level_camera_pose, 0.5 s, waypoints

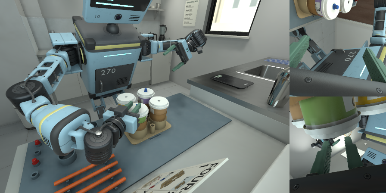R -38 272 426, 37 1 93, -93 0 37, 25. L 140 170 715, -77 54 -35, -54 -84 -10, 97. Base. Camera 446, 0 48 88, 100 -1 0
R490568356537501593407500537025 L535542429423554465446416490097 B500500500

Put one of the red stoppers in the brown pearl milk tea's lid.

R457564340530552580406501535032 L535543429423554465446416490097
